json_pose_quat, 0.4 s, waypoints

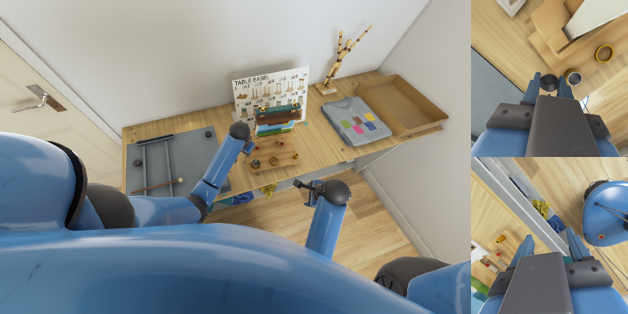R 360 -244 854, 25 -3 -97, -97 2 -25, 66. L 521 59 840, 22 -9 -97, -40 -92 0, 35. Base. Camera 94 14 1558, 47 10 -88, 21 -98 0
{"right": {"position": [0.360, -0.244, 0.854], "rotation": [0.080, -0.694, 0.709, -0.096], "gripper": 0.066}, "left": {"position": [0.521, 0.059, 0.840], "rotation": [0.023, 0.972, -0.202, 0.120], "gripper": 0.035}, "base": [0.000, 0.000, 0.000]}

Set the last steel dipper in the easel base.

{"left": {"position": [0.530, -0.060, 0.839], "rotation": [0.029, 0.968, -0.222, 0.111], "gripper": 0.026}}
